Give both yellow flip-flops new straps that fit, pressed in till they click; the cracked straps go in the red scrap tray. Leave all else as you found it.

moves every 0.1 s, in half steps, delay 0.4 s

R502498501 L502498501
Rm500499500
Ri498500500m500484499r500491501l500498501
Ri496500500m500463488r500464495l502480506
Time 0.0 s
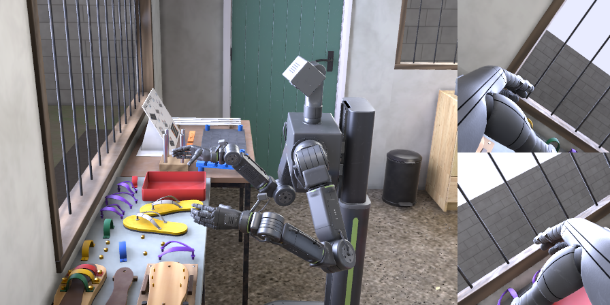C520 R453688744425518437434476572080t513490603i518589604m503590605r489590602l476588586e556735769 L482677609442509581580523556081t513510603i518411604m503411605r489410602l476412586e582721615

Ri496500500m501452468r502446473l505455497
Ri497500500m502463463r502455456l506448474
Rm502483472l504466460
Rr501496480l502488467
Rm500499494l500499487
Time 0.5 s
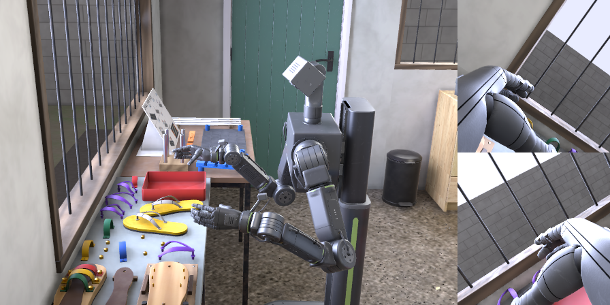C520 R453688744425518437434476572074t513490603i515589604m503563600r489567602l477577590e556735769 L482677609442509581580523556081t513510603i518411604m503411605r489410602l476412586e582721615

Rm500500496r500501496l500500496
Rr500501496l500501498 Lm500501500
Rl500501498 Li498500500m500516499r500509501l500502501
Li496500500m500537488r500536496l502520506
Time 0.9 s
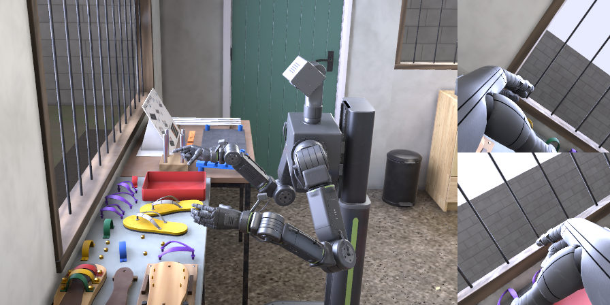C520 R453688744425518437434476572060t513489603i513589604m505537566r492533560l482532553e556735769 L482677609442509581580523556081t513510603i518411604m503411605r489410602l476412586e582721615

Li496500500m501548468r502554473l505545497
Li497500500m502537463r502545457l506552474
Lm502517472r502522461l504534460
Ll502512467
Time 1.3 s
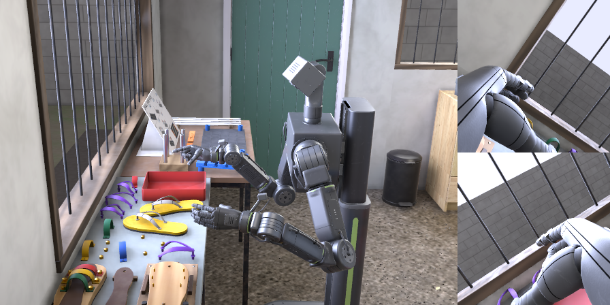C520 R453688744425518437434476572061t513489603i513589604m505537563r492534556l482533550e556735769 L482677609442509581580523556081t513510603i517411604m503419605r489415603l477414587e582721615

Lm500501494l500501486
Lm500500496r500500498l501500498
R502496501 L502496501r500500498l500500498
R502490501e500490500 L502488501l500500499e500490500
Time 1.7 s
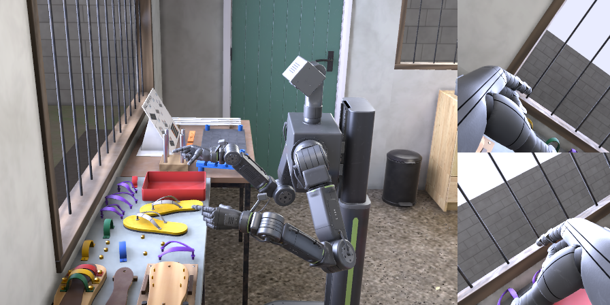C520 R453688744425518437434476572061t513489603i513589604m505537563r492534555l482533550e556735769 L482677609442509581580523556061t513510603i513411604m505463568r491467561l482468559e582721615

R502478501e502478500 L502476501r500500498l500500499e500478500
R502464501e502464500 L503464503l500499499e500464502
R503454503e500454500 L503452503e500454500
R503444503e496450501 L503442503r500499499e499448496
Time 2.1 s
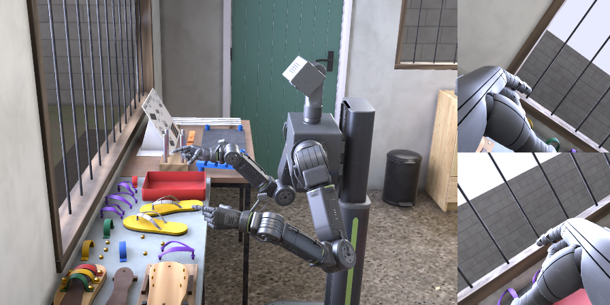C520 R453687744425518437434476572061t513489603i513589604m505537563r492534555l482533550e556735769 L482677609442509581580523556061t513511603i513411604m505463563r491467558l482468551e582721615

R502436501e492448500 L502436501e496444493
R502440501e494448499 L502440501e499446496
R502444501e498448499 L502444501e500448498
R502448501e500448500 L502446501e500450500
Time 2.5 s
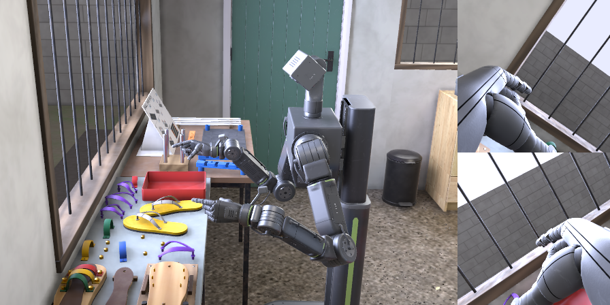C520 R453681744425518437434476572061t513489603i513589604m505537563r492534555l482533550e556730769 L482671609442509581580523555061t513511603i513411604m505463563r491467556l482467550e582716614

R502448501e500448500 L502446501e500448500
R502446501e500448500 L502446501e500448500
R503450503e502448500 L503448503e500448502
R503448503e500448500 L503446503e500448500
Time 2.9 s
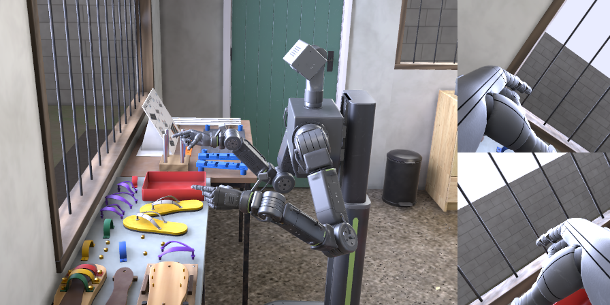C520 R453671744425518437434476571061t513489603i513589604m505537563r492534555l482533550e555721769 L482660609442509581580522556061t513511603i513411604m505463563r491466556l482467550e582707614

R503450503e502450500 L503448503e500450502
R502448501e500450500 L502446501e500450500
R502448501e498450500 L502446501e500450500
R502450501e500450500 L502448501e500450500
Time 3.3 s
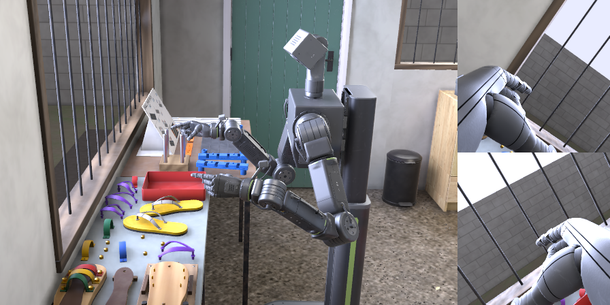C520 R453663743425518437434476571061t513489603i513589604m505537563r492534555l482533550e555712769 L482652609442509581580523556061t513511603i513411604m505463563r491466556l482467550e582697613

R502450501e500450500 L502450501e500450502
R503450503e502450500 L503450503e500450502
R503448503e500448500 L503448503e500450500
R503448503e500450500 L503446503e500450500
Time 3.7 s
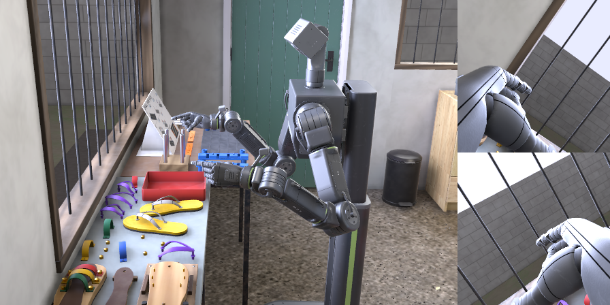C520 R453653744425518437434476572061t513489603i513589604m505537563r492534555l482533550e555703769 L482642609442509581580523556061t513511603i513411604m505463563r491466556l482467550e582688613

R502448501e500450500 L502448501e500450500
R502448501e500450500 L502448501e500450500
R502450501e502450500 L502450501e500450502
R502456501e506450501 L503454503e501452506
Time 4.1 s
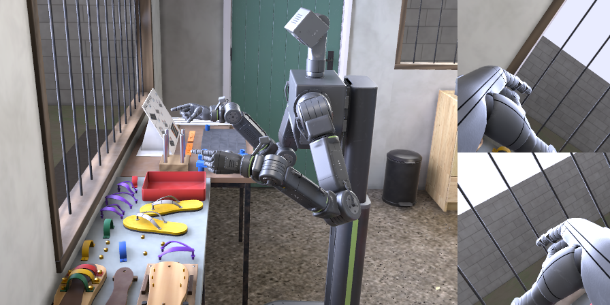C520 R453644744425518437434476572061t513489603i513589604m505537563r492534555l482533550e555694769 L482633609442509581580523556061t513511603i513411604m505463563r491466556l482467550e582680614

R502466501e511454502 L503464503e502458508
R503478503e508468500 L503476503e502472508
R503488503e504486501 Le501486504
hold
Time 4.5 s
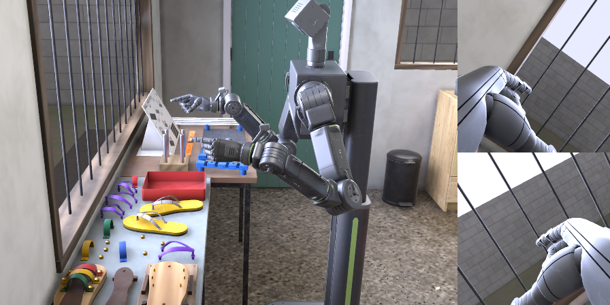C520 R453635744425518437434476572061t513489603i513589604m505537563r492534555l482533550e555685769 L482625609442509581580523556061t513511603i513411604m505463563r491466556l482467550e582671614

hold
hold
B501499505
B502496517
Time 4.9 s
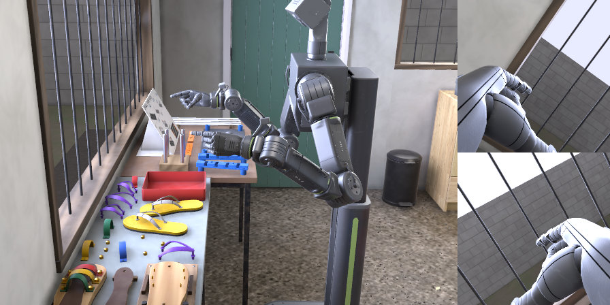C520 R453632744425518437434476572061t513489603i513589604m505537563r492534555l482533550e557679769 L482621609442509581580523556061t513511603i513411604m505463563r491466556l482467550e582665615

B503491532
L503498503 B505488546
B506485557
B508483566
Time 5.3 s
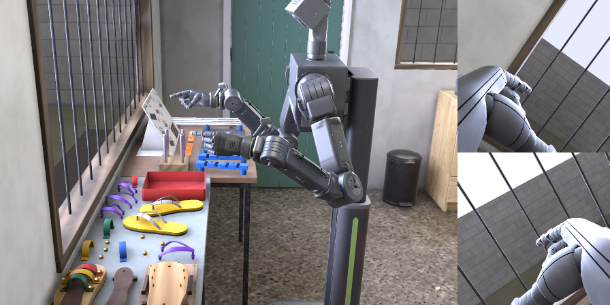C520 R452631742425518436434476571061t513489603i513589604m505537563r492534555l482533550e556679769 L483621608441509580580523556061t513511603i513411604m505463563r491466556l482467550e582665615

B508481572
B509480576
B509480576
B509481573
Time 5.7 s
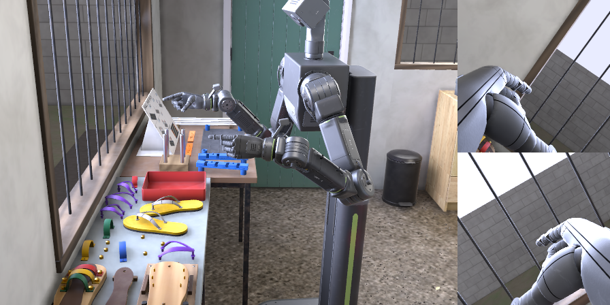C520 R447631729435518426424476561061t513489603i513589604m505537563r492534555l482533550e547679770 L496621600430509571571523567061t513511603i513411604m505463563r491466556l482467550e592665620

B508483567
B507485559
B505488548
B504491535
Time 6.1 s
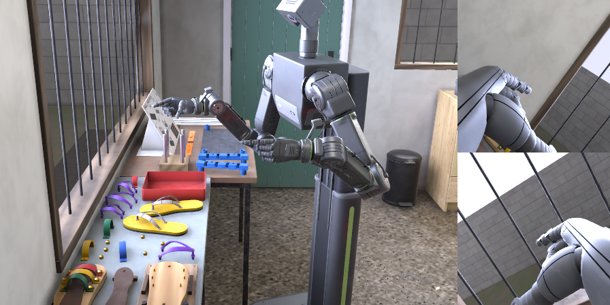C520 R442631707452518414413476543061t513489603i513589604m505537563r492534555l482533550e531679768 L519621592416509554555523581061t513511603i513411604m505463563r491466556l482467550e607665632

B502495521
hold
hold
L502498501
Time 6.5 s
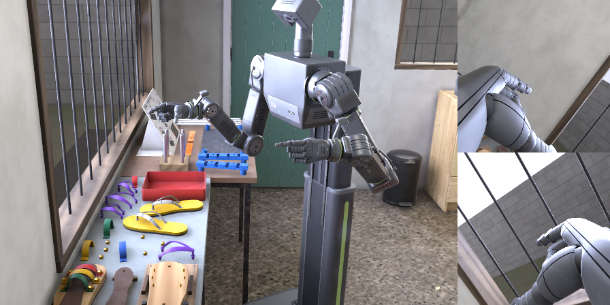C520 R441632689467518407407476528061t513489603i513589604m505537563r492534555l482533550e519679764 L535621589409509540541523588061t513511603i513411604m505463563r491466556l482467550e618665643

hold
hold
hold
hold
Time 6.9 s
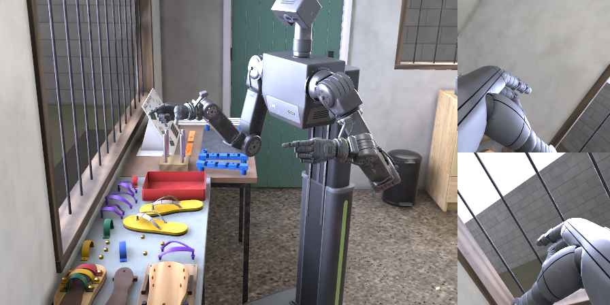C520 R442631687469518407407476526061t513489603i513589604m505537563r492534555l482533550e517679763 L538621588408509538539523589061t513511603i513411604m505463563r491466556l482467550e620665646

hold
Le514490499
Le550464493
Le579436486
Le588418482
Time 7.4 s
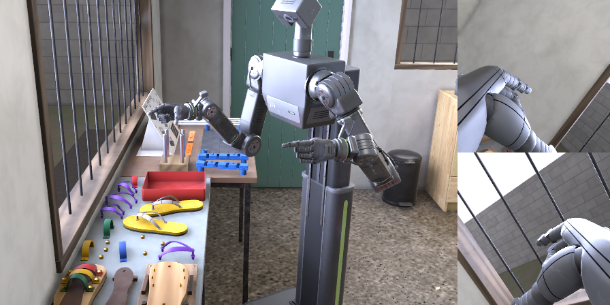C520 R442631687469518407407476526061t513489603i513589604m505537563r492534555l482533550e517679763 L538621588408509538539523589061t513511603i513411604m505463563r491466556l482467550e620665646

Le579414480
L501498504e567414480
Le555418481
Rt500502500i500499500 L499498504t500498500i500501500e543426482
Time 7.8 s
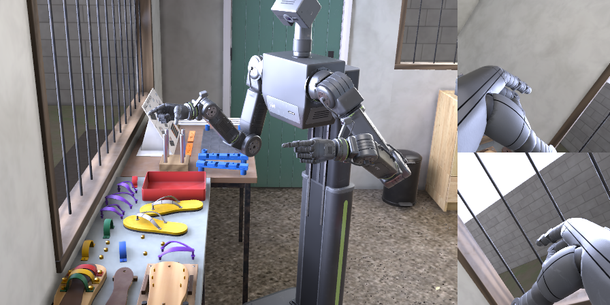C520 R442631687469518407407476526061t513489603i513589604m505537563r492534555l482533550e517679763 L538621588408509538539523589061t513511603i513411604m505463563r491466556l482467550e627660645

R499508506505496505500t500504501i500497501e486498530 L491506514496502499500t500495501i500504501e522458489
R500520510513490511500t500503501e473494560 L480516527491504498500t500495501i500505501e505488495
R498542517526480525500e453480609 L458534551483506496500t500492501i500509501e492512500
R498560525540468538500e439460645 L437550574476508493500e485520497
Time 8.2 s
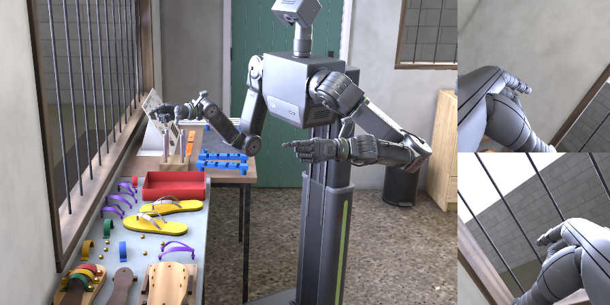C520 R442631687469518407407476526061t513489603i513589604m505537563r492534555l482533550e517679763 L539621588408509538539523589061t513511603i513411604m505463563r491466556l482467550e639645641

R497578530552460548500e424432667 L423562594470510493500t500494500i500506500e480522492
R497586531558454554500e413404664 L415568604465512492500t500496500i500505500
R499590531560454556500e406384645 L412572607463512490500t500496500i500505500
R499592531563452557500e406372616 L411574605463512490500t500495500i500506500
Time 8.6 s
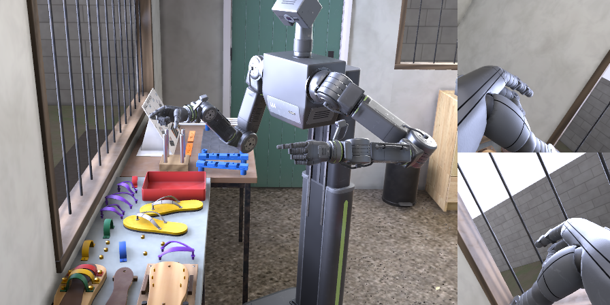C520 R442636688474525407408465516056t513492604i513586605m505537563r492534555l482533550e513678772 L534625593409513539541527587049t513503605i513419605m505463563r491466556l482467550e642640640

R501594531562452555500e407368585 L409576605463512490500i500506500
R500594529562452555500e411368558 L410574607463512490500t500496500i500505500
R501594531562452555500 L412576607463512490500t500497500i500505500e408454384
R501594531563452557500 L417576603462512488500t500496500i500505500e393486410
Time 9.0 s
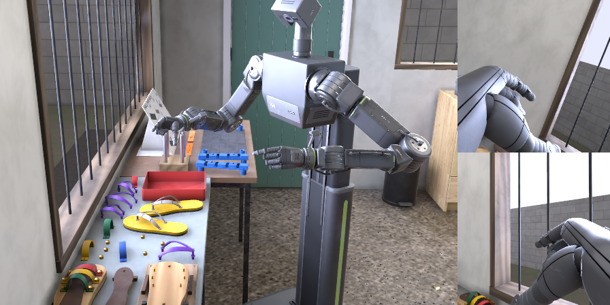C520 R442652693485549414425438477056t513493604i513586605m505537563r492534555l482533550e499664799 L518638611412526541548542577040t513498605i513426605m505463563r491466556l482467550e638644637

R501594533563454557500 L423578604460512487500i500505500e392530451
R503594532563454557500 L430576613460512487500t500496500i499505500
R505594532564454557500 L442576622460512489500t500496500i499505500
R507596531564452555500 L454574630462514488500t500495500i500505500
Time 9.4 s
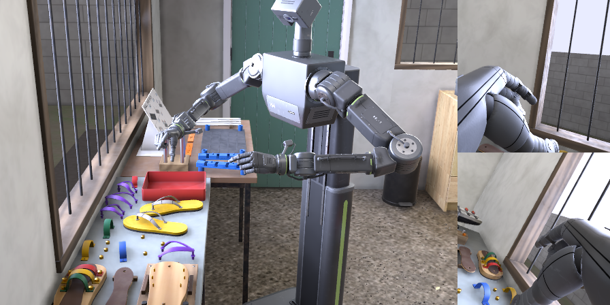C520 R442669698486573433461434436056t513493604i513586605m505537563r492534555l482533550e483643810 L502652629417539540555555563033t513493605i513432605m505463563r491466556l482467550e627639620

R507594529562454554500 L464574636462514488500t500495500i500505500
R506590527559456550500 L468574637465514490500t500495500i500505500
R505574521547466543500 L468576639465512490500t500496500i500505500
R504554518536474531500 L469576641463512490500t500495500i500505500
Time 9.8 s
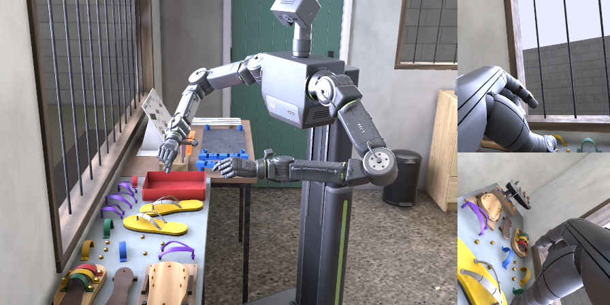C520 R442686703472586458502457410056t513493604i513586605m505537563r492534555l482533550e472627808 L490666648422553534563563546025t513489605i512438605m505463563r491466556l482467550e609647615

R505530511521486518500 L469574641463514490500t500495500i500505500
L471574640463514490500t499495500i500505500e418558580
R504504501 L471574640465512490500t500495500i501505500e420552588
R504500499 L468574639465512490500t500495500i501505500e420546597
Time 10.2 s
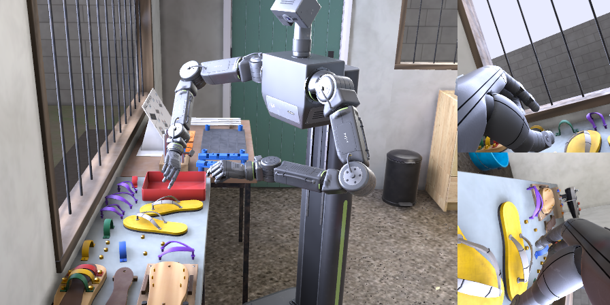C520 R441701708454586477533492406056t513493604i513586605m505537563r492534555l482533550e463617797 L484680672428565526570566527017t513483605i513444605m505463563r491466556l482467550e595659622

L463568625467512489500t500495500
L455560607472510492500t500495500
L441544575480506494500t500495500
L429530547t500495500
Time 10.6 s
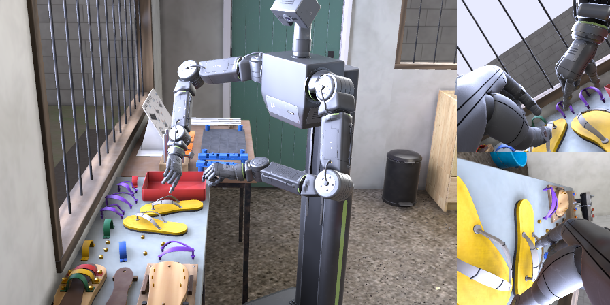C520 R441704709450584480537500407056t513493604i513586605m505537563r492534555l482533550e461616794 L478694696434574516575566507009t513478605i513450606m505463563r491466556l482467550e580670636

L429518522t500497499i500504499
L439510510500502498500t501490496i502511496m500500498r500500498l500500499
L462504503t500499500i500501500m500500499r500501500l501500500
Lt501493498i501505498m500500499r500500499l501500499
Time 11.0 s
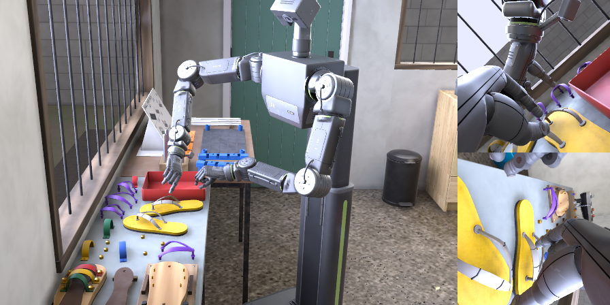C520 R441704709451585480537500407056t513493604i513586605m505537563r492534555l482533550e461616793 L469704713438578506578562492001t513472605i514453606m505463563r491466556l482467550e567675651

Lt500498500i499500500m500500497r500500497l501500498
Lt499501501i499496501m500500501r500500501l500500501
L502498500i499496501r500500501
Ll500500502
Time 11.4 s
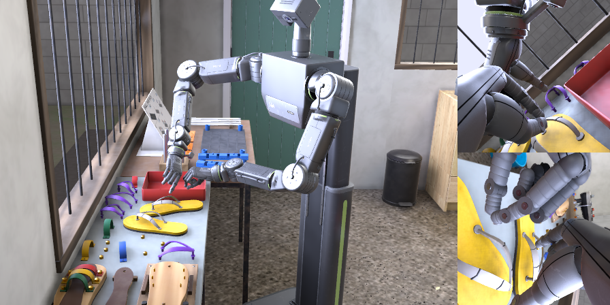C520 R441704709451585480537500407056t513493604i513586605m505537563r492534555l482533550e461616793 L459706715439579506578561491000t513468604i514457604m505463561r492466555l482467550e557674657

hold
R504498499
R506498499 L504498499
hold
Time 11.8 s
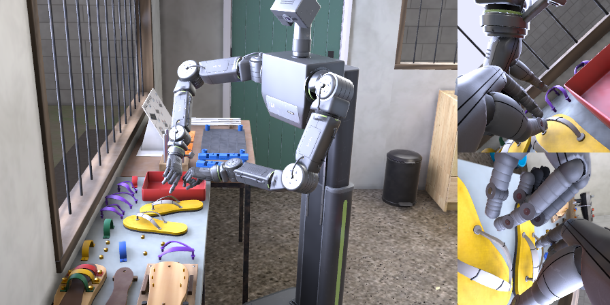C520 R442704709451585480537500407056t513493604i513586605m505537563r492534555l482533550e461616793 L459706715439579506578561491000t513468604i514454605m505464561r492467555l482467550e557674657

hold
hold
R503510497 L503508497
R505522497 L503522497
R507542494500498500500 L505540495
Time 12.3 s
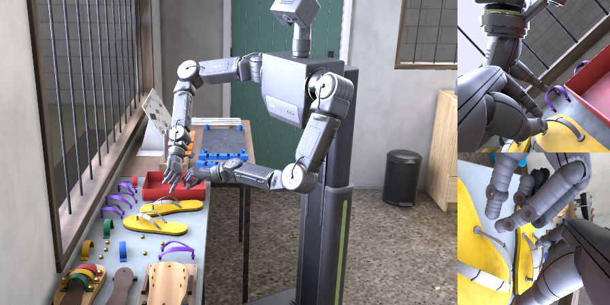C520 R442704709451585480537500407056t513493604i513586605m505537563r492534555l482533550e461616793 L459706715439579506578561491000t512469605i513453605m505463562r492466555l482467550e557674657

R507554494 L507554494500498500500
R507560494 L507562494
R505556497502500500500 L507560494
R504544499 L507550494
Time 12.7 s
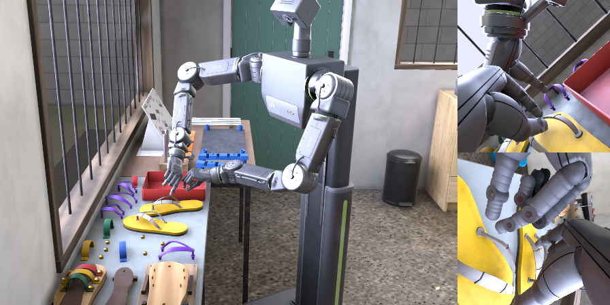C520 R442706709451585480537500407056t513493604i513586605m505537563r492534555l482533550e461618793 L459708715439579506578561491000t512469605i513453605m505463562r492466555l482467550e557674657

R503530497500500500500 L507538496
R504516499 L506526499
R502506500 L506520499
L504514499t500506502
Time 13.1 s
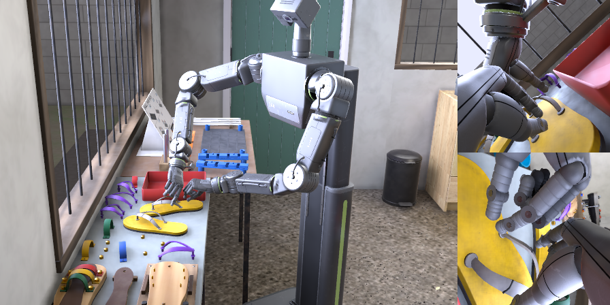C520 R443717708451585480538500407056t513493604i513586605m505537563r492534555l482533550e463627791 L460719714439579506579561492000t512469605i513453605m505463562r492466555l482467550e558675661

L501510498500500500500t500509503
Lt500512504
L500506498t501514504
Lt501516504
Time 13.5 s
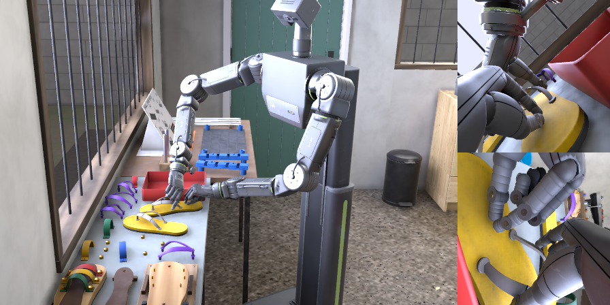C520 R443720708451585480538500407056t513493604i513586605m505537563r492534555l482533550e464630790 L461723714439579506578562492000t512461602i513452606m505463562r492466555l482467550e559675663

Lt501517504
Lt501519505
Lt501520505
R500498500 Lt501521505
Lt501523505
Lt501524505
R500500500 Lt501526505
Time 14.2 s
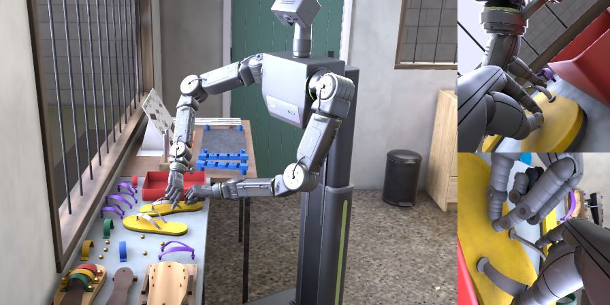C520 R443720708451585480538500407056t513493604i513586605m505537563r492534555l482533550e464630790 L461723714438578506578562492000t513461602i513451606m505463562r492466555l482467550e559675663

Lt501527505
Lt501528505
Rt500505500i500494500 L502512500t502529504
R500500498 L502516500t502530504
Rt500505500i500495500 L502518500t502531504
Rt500504500i500495500 Lt502532504
R500500500t500505500i500494500 Lt502533504
Rt499500500i500494500 L501516498t502534504
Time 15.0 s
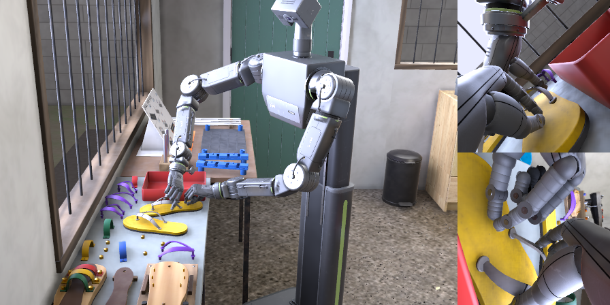C520 R443720708451585480538500407051t513496605i513582605m505537563r492534555l482533550e464630790 L460723714438578506578562492000t513462603i513452606m505463562r492466555l482467550e558675663

Rt500499500i500494500 Lt502535504
Ri500494500 Lt503536505
Ri499494500 Lt503537505
Ri499495500 Lt503537504
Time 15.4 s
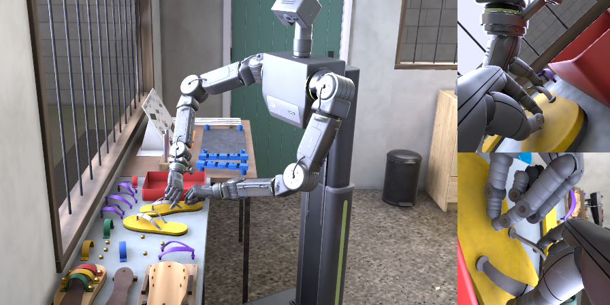C520 R442720708451585480538500407043t513500604i513575605m505537563r492534555l482533550e464631790 L460723714438578506578562492000t513462602i513452606m505463562r492466555l482467550e558675663

Ri500495500 Lt503538503
Rt500516501i501486499m500500499r500500499l501500499 Lt503538503
Rt501533498i503472493m500500497r500500497l501500498
Rt503545492i505462485
